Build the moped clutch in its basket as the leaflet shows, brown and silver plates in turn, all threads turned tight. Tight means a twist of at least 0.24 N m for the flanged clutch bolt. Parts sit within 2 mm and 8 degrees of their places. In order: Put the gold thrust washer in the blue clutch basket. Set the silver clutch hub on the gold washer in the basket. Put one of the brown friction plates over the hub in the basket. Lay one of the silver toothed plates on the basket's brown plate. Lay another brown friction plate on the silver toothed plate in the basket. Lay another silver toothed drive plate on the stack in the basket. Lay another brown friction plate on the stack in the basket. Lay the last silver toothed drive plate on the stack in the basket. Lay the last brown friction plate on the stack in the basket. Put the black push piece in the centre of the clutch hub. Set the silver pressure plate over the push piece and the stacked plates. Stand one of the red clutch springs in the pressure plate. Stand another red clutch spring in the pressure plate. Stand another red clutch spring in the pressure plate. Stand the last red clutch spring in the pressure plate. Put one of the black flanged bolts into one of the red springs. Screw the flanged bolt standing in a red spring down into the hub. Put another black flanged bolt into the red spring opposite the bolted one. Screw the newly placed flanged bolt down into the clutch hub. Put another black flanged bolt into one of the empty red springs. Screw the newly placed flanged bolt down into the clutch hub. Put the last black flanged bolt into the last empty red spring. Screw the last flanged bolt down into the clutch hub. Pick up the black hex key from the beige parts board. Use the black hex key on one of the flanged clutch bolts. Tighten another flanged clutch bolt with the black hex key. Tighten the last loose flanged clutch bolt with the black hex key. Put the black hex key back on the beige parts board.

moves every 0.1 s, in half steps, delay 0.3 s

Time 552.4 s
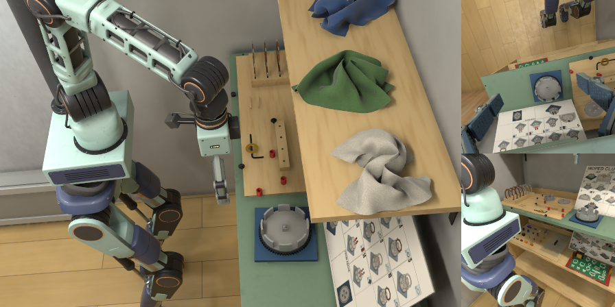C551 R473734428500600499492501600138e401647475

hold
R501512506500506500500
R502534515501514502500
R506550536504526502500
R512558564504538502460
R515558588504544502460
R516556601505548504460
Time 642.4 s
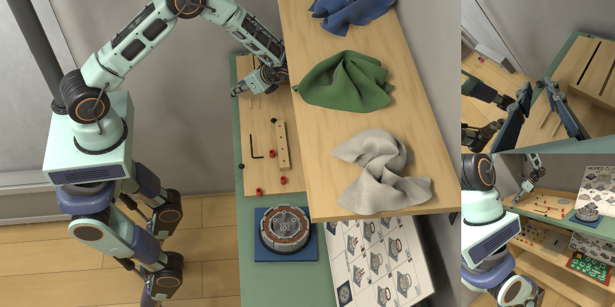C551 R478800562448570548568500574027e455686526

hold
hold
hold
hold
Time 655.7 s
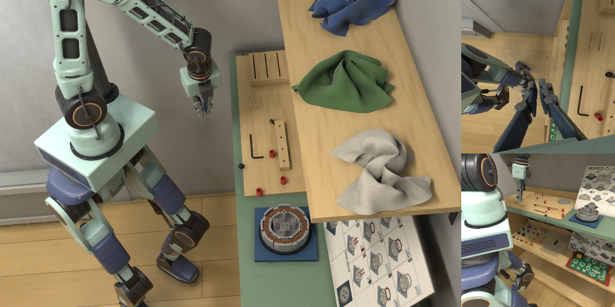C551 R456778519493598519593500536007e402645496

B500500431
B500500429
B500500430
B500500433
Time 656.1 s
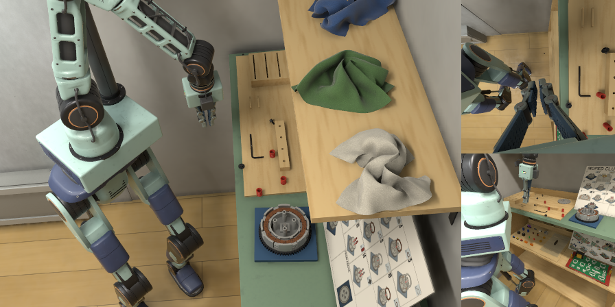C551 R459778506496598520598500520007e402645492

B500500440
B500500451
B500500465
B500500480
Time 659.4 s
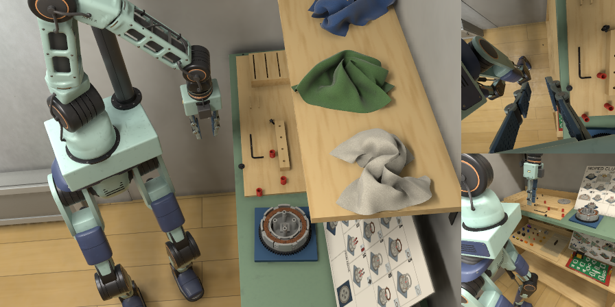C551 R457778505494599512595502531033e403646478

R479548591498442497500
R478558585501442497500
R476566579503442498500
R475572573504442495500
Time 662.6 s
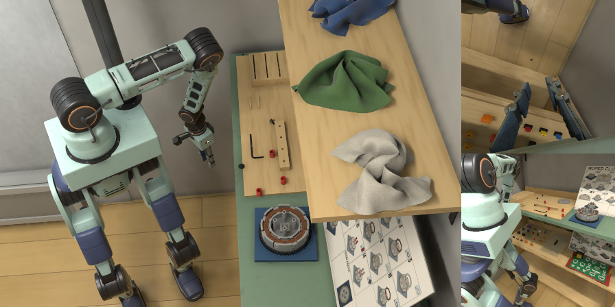C551 R442888562509599505438502578033e458737534

R455562545501486478500e443588541
R470544531500490486500e465568512
R486522516500494493500e486538500
hold
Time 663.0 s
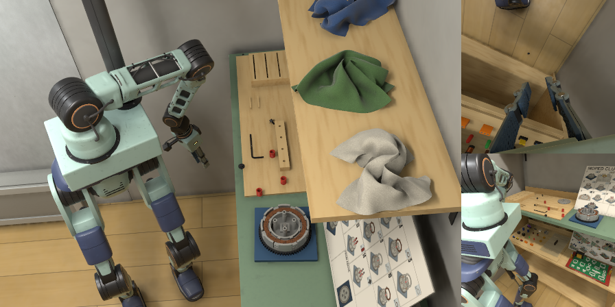C551 R433902573524597505431513571033e447756545

R501500502502500499500
hold
hold
hold
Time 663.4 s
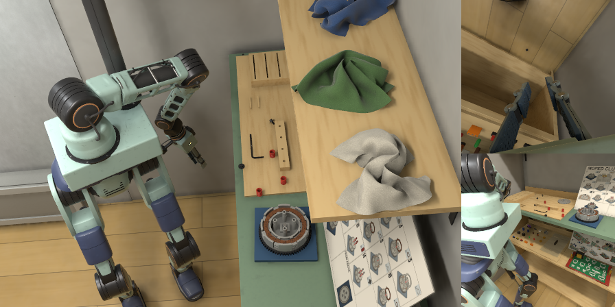C551 R431905575527596506429516569033e445761545

R499508498e500508500
R500520500e500520500
R500534500e500534500
R500546500e499544498
R499552498e497550499
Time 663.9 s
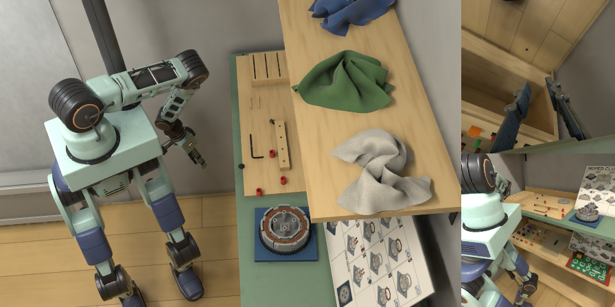C551 R431907574527596506430516569033e445763545

R500550500e497548499
R500540500e500540500
R500536500e502538499
R500538500e502540499
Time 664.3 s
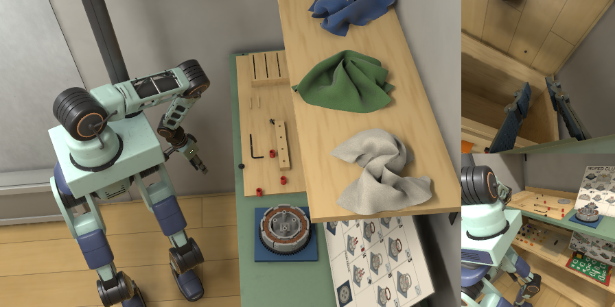C551 R431918574527596506430516569033e444773545

R500540500e500540500
R501540502e500538500
R501538502e500538500
R500538500e500538500
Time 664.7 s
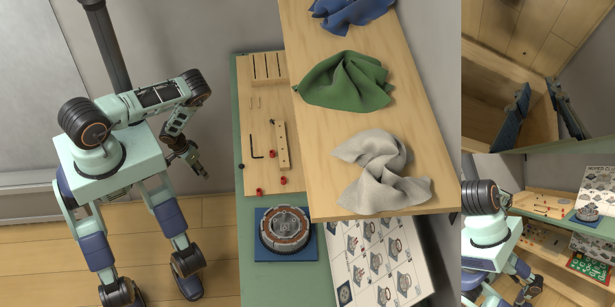C551 R431927574527596506430516569033e444782545

R500536500e500536500
R500536500e500536500
R500532500e503532501
R500524500e506524501
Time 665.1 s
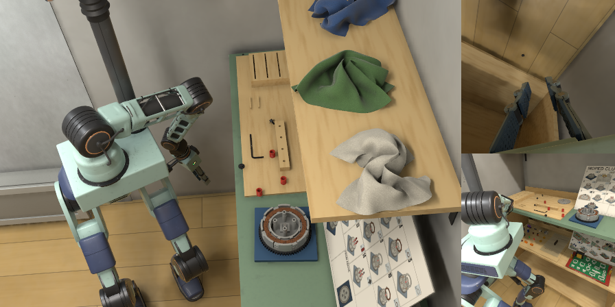C551 R431935575527596506430516569033e444790545

R500510500
hold
hold
hold
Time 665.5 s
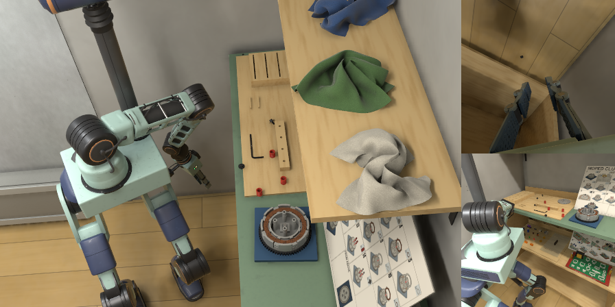C551 R431940574527596506429516569033e445795545

hold
R515500517499500510500
R530498536498500520500
R536496541499500524500
R527496535499500522500
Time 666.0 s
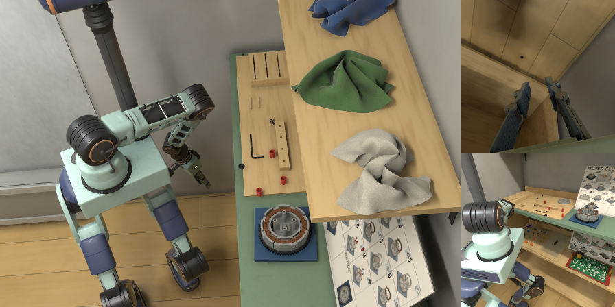C551 R431940575526596505429515569033e446795545

R517496523500500512500
hold
hold
hold
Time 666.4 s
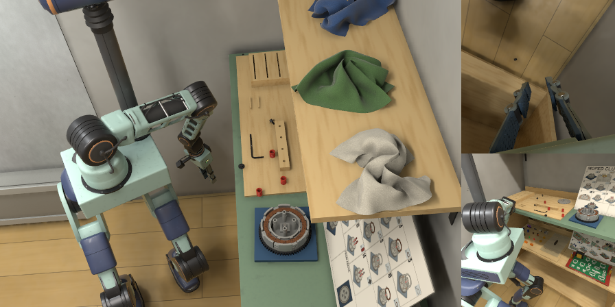C551 R438939583511599505428505569033e448791544

R500504500
R500510500e498508504
R500518500e498516504
R500528500e500526500
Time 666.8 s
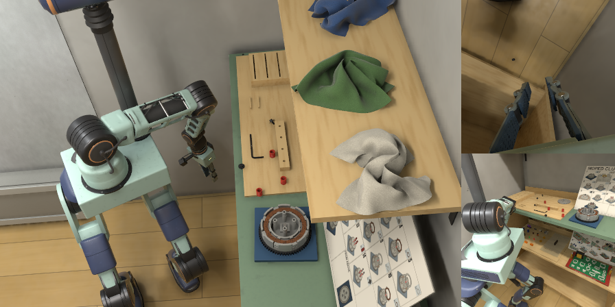C551 R438939583511599505428504569033e448791544

R500536500e500536500
R500546500e500544500
R500552500e497552499
R500552500e497550499
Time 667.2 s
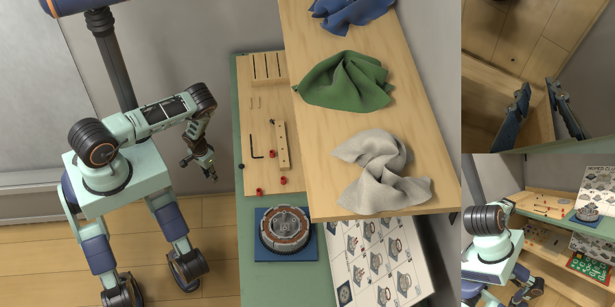C551 R438944583511599505428504569033e447797545

R500544500e500542500
R502542499e500542500
R500540500e500538500
R500540500e500540500
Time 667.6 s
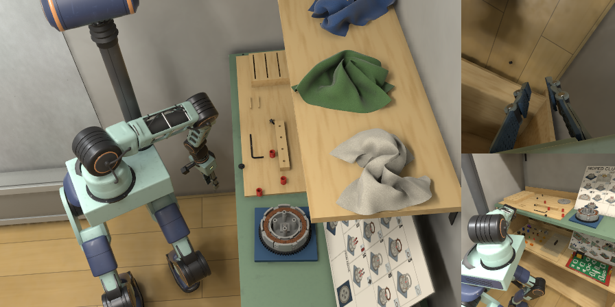C551 R438955583511599505428504569033e447808545

R500540500e502540499
R501542502e502542499
R501542502e500542500
R500540500e500540500
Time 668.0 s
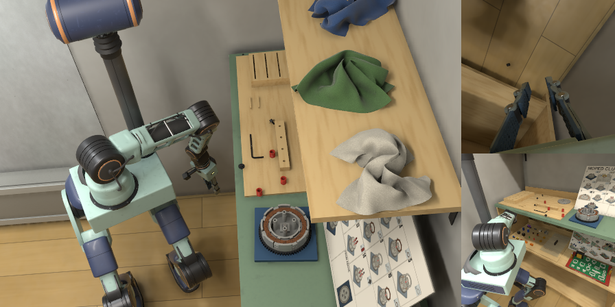C551 R438964583511599505428504569033e447817545

R500540500e500540500
R500544500e500542500
R500544500e500542500
R500540500e502540499
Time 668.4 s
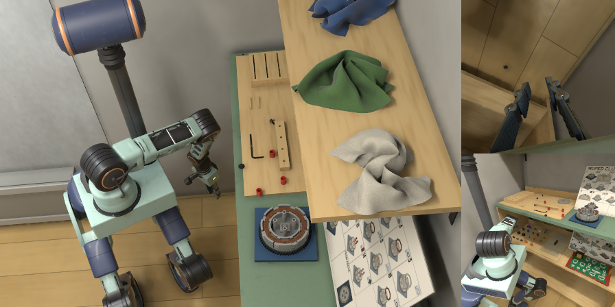C551 R438973583511599505428504569033e447826545

R500542500e502542499
R500544500e500542500
R500544500e500544500
R500542500e500542500
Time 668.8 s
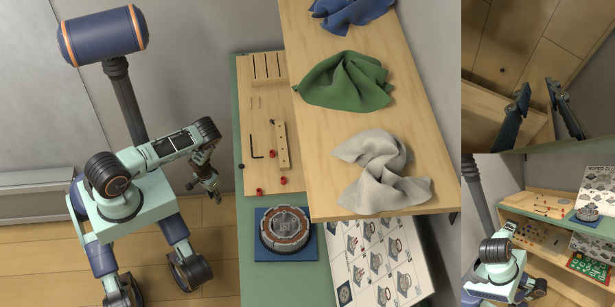C551 R438982583511599505428504569033e447835544

R500542500e500542500
R500540500e502538499
R500532500e504532500
R500524500e504524500
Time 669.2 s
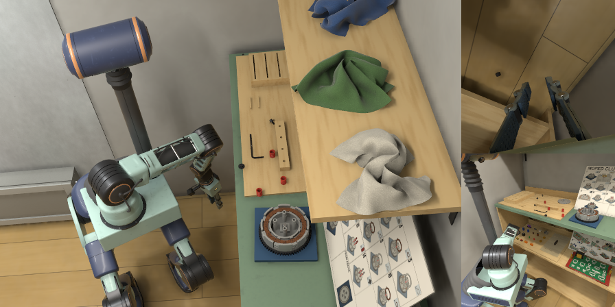C551 R438992583511599505428504569033e447845545

R500512500
hold
hold
hold
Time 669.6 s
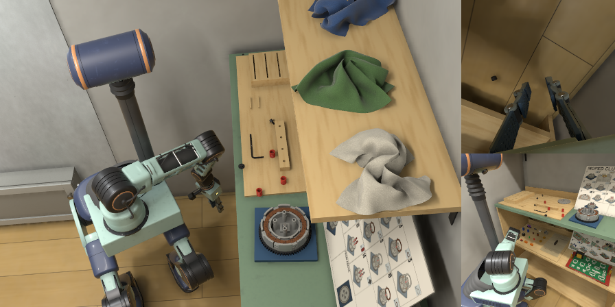C551 R438998583511599505428504569033e448850545

hold
R503502498497476499496
R506502494495450496500e495494508
R511502491492436495500e499494503
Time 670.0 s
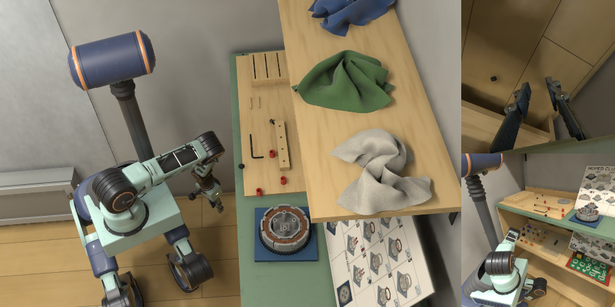C551 R438998583511599505428504569033e448850545

R511502488492430495500e499494503
R516500488492426495500e501492502
R515500486491426496500e501494502
R517504485491428496500e502496499
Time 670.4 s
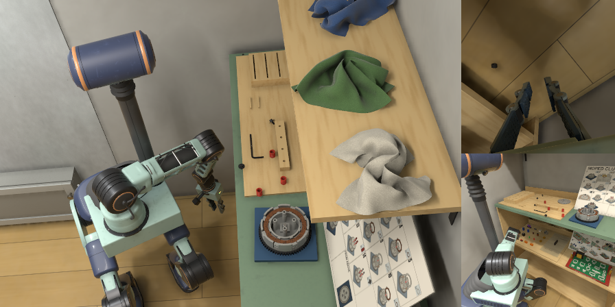C551 R440998581511599505405509531029e447849546

R518504484491428496500e502498499
R520504483491428496500e502498499
R520506483491428496500e502498499
R520508483491428496500e500502500
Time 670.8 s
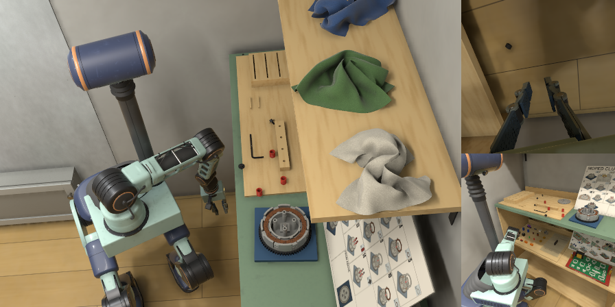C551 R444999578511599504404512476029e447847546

R519508481491430496500e498500501
R519508481491428496500e498502501
R521510480491428496500e498504501
R522512482491430496500e501508497
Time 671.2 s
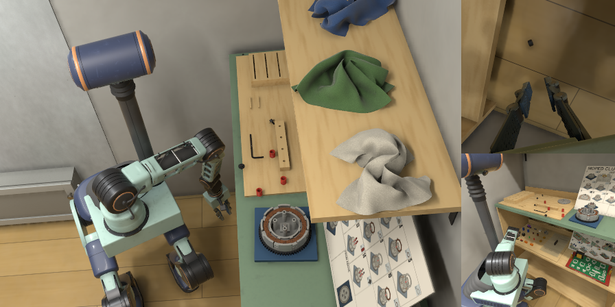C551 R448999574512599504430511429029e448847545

R521514480491432496500e499508498
R517514482493444497500e499508498
R516510488494456499500e499506498
R508506495497476499500e497506502
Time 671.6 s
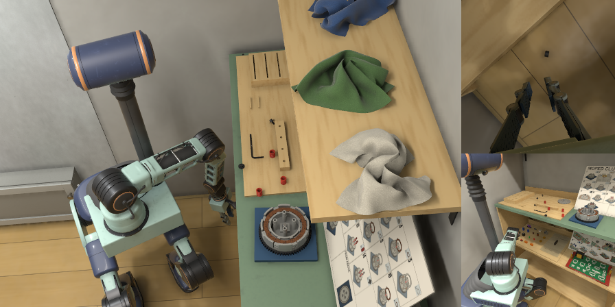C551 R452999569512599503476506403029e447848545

R503502498499492498500e498502501
hold
hold
R506504494497484499500e501504497
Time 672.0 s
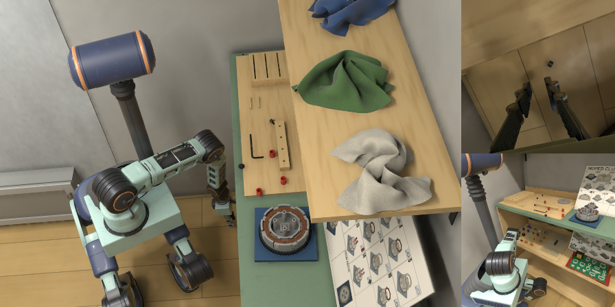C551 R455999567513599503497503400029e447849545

R509510487494464499500e501506494
R514514484494454499500e501512494
R515516486494452499500e501514494
R517516485493452497500e498516497
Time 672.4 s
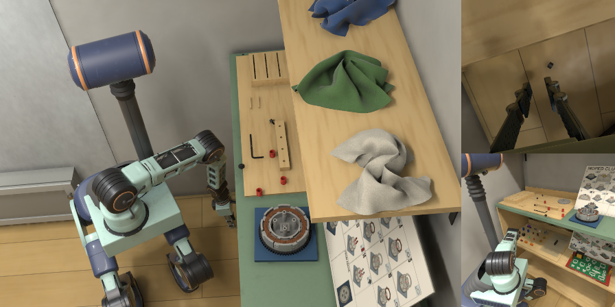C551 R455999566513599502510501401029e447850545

R517518485492452498500e499516494
R518518487492452498500e497518495
R517520485494454499500e499520494
R515520486494458499500e493518497
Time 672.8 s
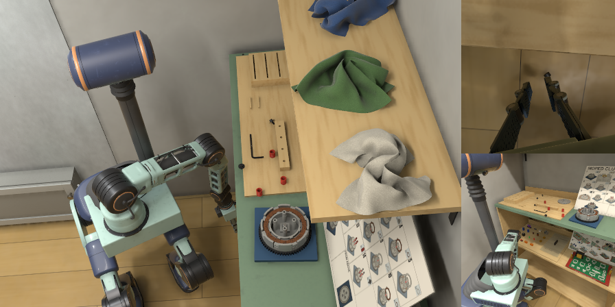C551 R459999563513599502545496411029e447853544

R512516490494466499500e494516499
R508510495497480499500e498510497
Re501504497
hold
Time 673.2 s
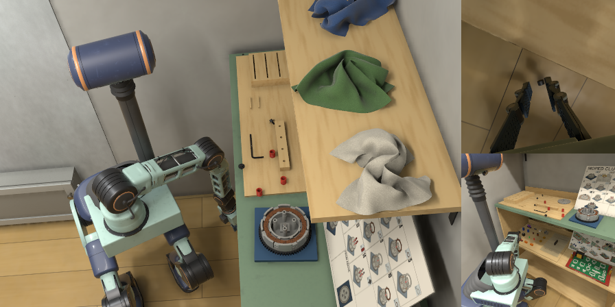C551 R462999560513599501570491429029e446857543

hold
R501510502500502500496
R500520500500504500500e496520490
R500524500500504500500e499528484
R502524499502504499500e499528484
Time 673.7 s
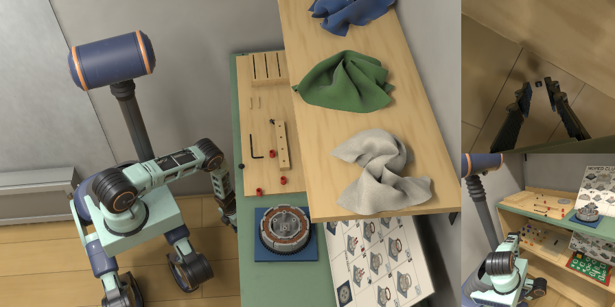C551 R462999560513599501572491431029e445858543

R503524501e496528486
R503522501500502500500e495526489
R503514501
hold
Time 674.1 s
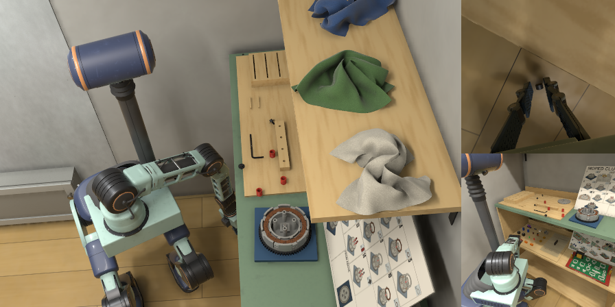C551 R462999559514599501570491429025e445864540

hold
hold
R501504502499500498485
hold
hold
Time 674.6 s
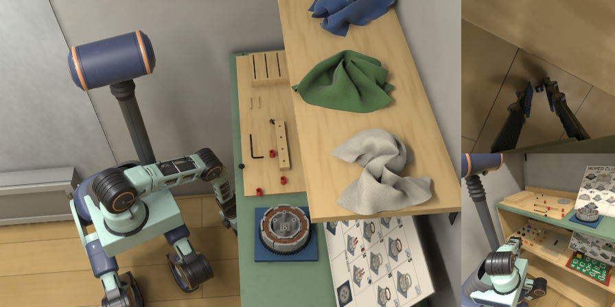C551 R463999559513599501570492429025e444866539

hold
hold
hold
R490476504e504472514
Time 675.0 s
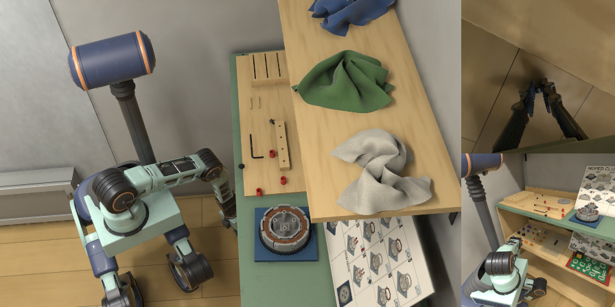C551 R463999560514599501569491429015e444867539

R478450509e518446514
R466434521500498500500e521434515
R456434528498498501500e511438521
R448440537497498499500e502448522
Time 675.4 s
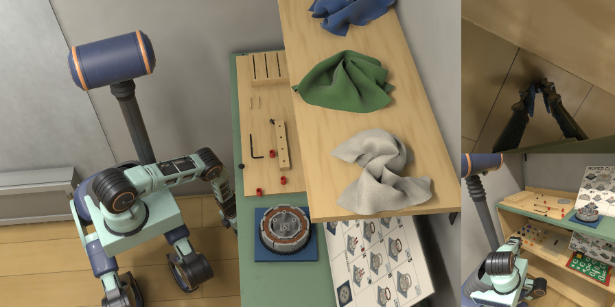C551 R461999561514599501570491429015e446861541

R441452544497498499500e497466518
R436466552497498499500e492486514
R436476557497498499500e495506503
R445486551499498498500e497520495
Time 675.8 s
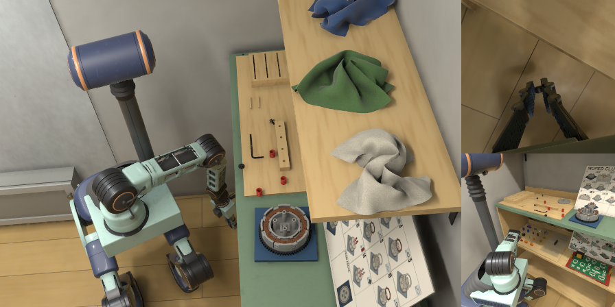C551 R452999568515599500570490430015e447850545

R459494540e497522495
R476498522e498514497
hold
hold
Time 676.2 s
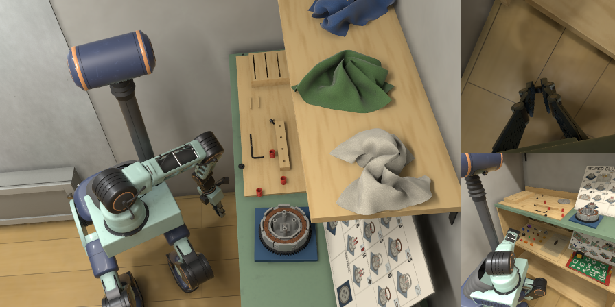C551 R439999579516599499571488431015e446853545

hold
hold
R501494502
R501486502e500486500
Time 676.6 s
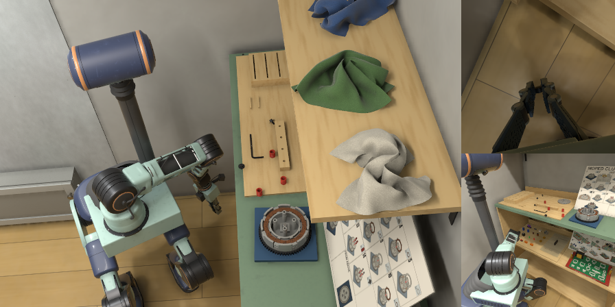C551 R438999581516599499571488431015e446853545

R500478500e498478501
R500474500e498474501
R499468498e500470500
R500460500e500462500
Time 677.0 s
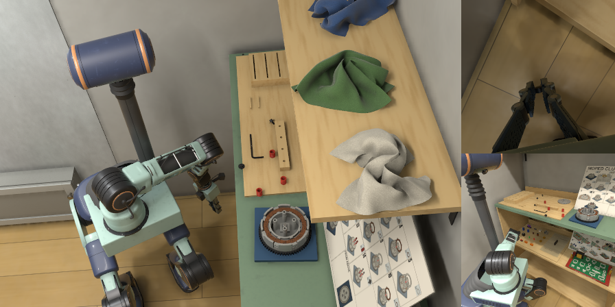C551 R438997581516599499571488431015e446850545

R500454500e500456500
R500450500e501452502
R500450500e503452501
R500454500e503454501
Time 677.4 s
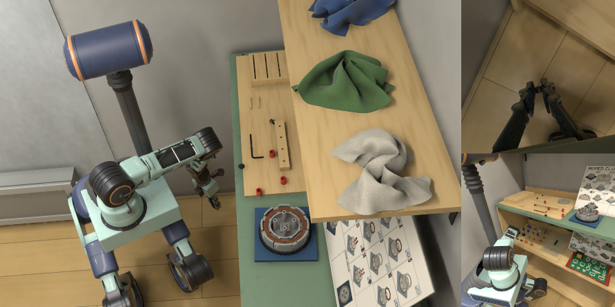C551 R438988581516599499571488431015e446842545

R500462500e500462500
R500462500e498462501
R500460500e498460501
R500460500e500460500
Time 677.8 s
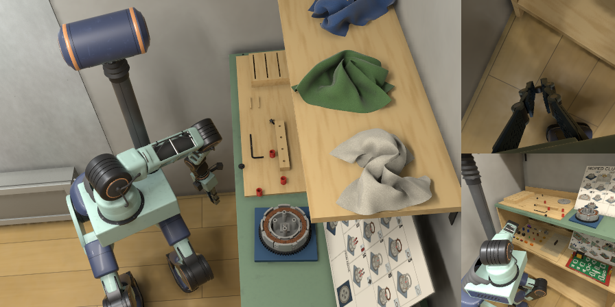C551 R438978581516599499571488431015e447832545

R500462500e500462500
R500462500e500462500
R500462500e500464500
R500462500e500462500
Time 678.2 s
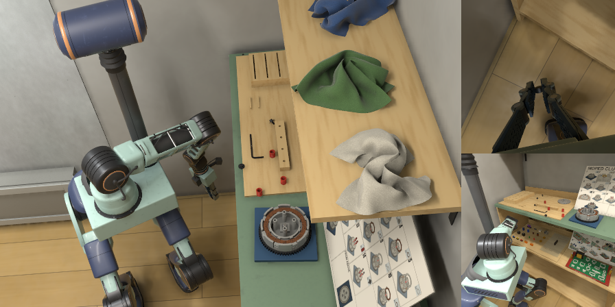C551 R438969581516599499571488431015e447823545

R500462500e500462500
R500462500e500462500
R500462500e500462500
R500464500e498464501
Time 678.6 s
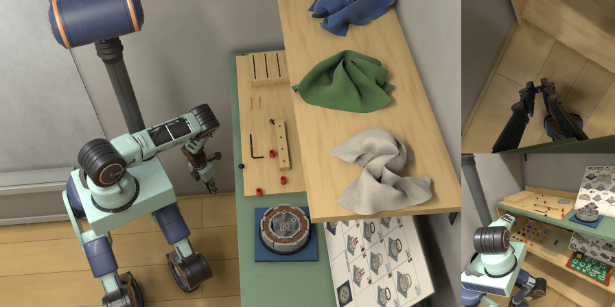C551 R438961581516599499571488431015e447815545

R500464500e498464501
R500462500e500462500
R500460500e500462500
R500458500e500458500
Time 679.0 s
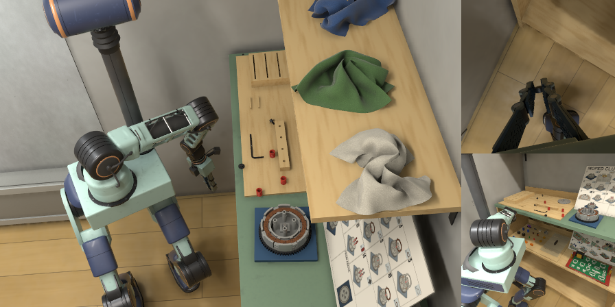C551 R438953581516599499571488431015e447807545

R500458500e500458500
R500460500e500460500
R500462500e500462500
R500462500e500464500
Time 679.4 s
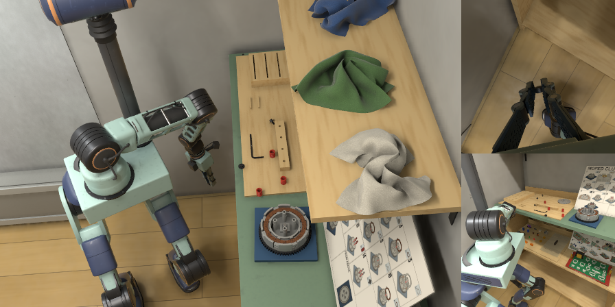C551 R438944581516599499571488431015e447798545

R500464500e500464500
R500464500e500464500
R500464500e498464501
R500460500e498462501
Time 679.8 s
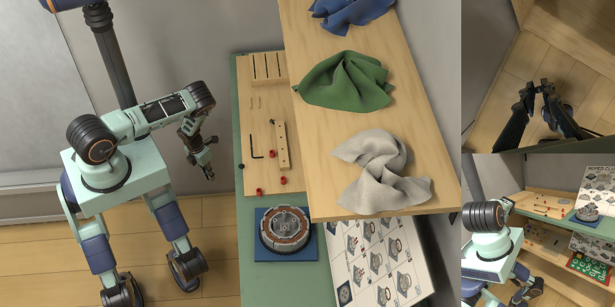C551 R438936581516599499571488431015e447790545

R500458500e500458500
R500458500e500460500
R500458500e500458500
R500460500e500460500
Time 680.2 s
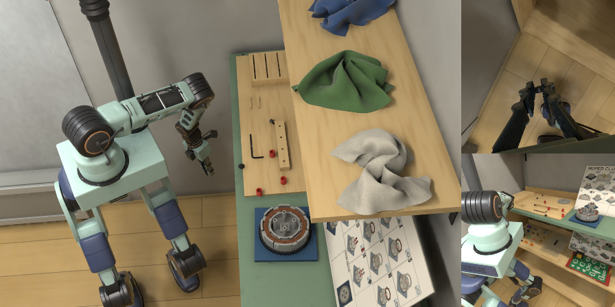C551 R438927581516599499571488431015e447781545

R500460500e500460500
R500460500e500460500
R500460500e500460500
R500462500e500462500
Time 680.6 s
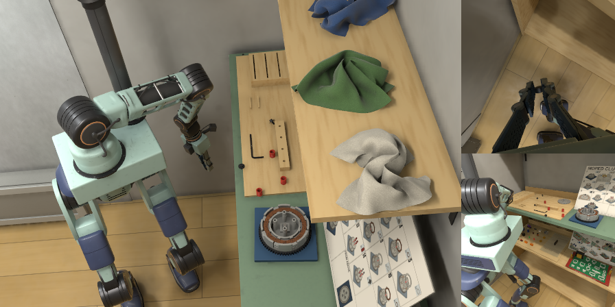C551 R438918581516599499571488431015e447772545

R500464500e498464501
R500468500e497468499
R500476500e496476500
R500484500e497484499
